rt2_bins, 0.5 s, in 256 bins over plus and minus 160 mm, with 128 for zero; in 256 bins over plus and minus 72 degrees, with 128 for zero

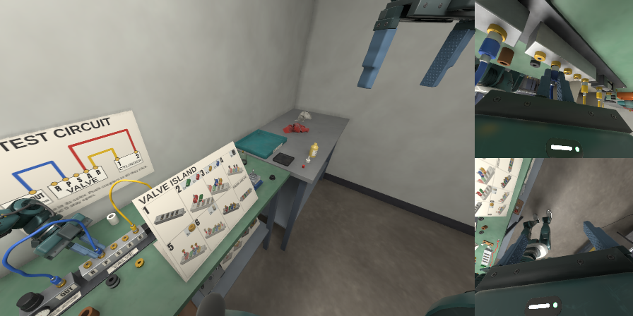R 366 -311 1400, 0 0 -100, 0 -100 0, 110. L 419 387 924, -18 -63 -75, 96 -27 0, 14. Base. Camera 118 -11 1436, 83 -11 -55, -13 -99 0

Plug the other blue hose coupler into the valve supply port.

0 128 128 128 128 128 128 0 129 128 128 128 128 128 188 128 128 128
